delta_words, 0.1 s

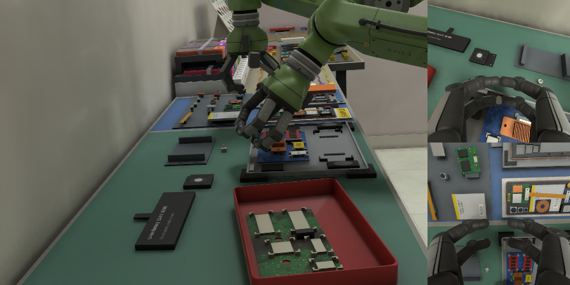R 63 249 1197, 0 100 0, 99 0 -12, 28, tips 19 -22 131, 18 22 131, -18 22 131, -18 -22 130. L 34 274 905, -66 75 -8, -14 -2 99, 0, tips 18 8 130, 18 -5 130, -18 -11 130, -18 12 131. Base. Camera 324, -2 29 96, 100 8 0

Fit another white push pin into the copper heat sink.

R right 0 close 1t500500500i500500500m500500500r500500500 L right 8 up 1 away 8 tipaway 3 ccw 8 tipright 3 open 1t500499500i500502499m500503499r500497499 B500500500
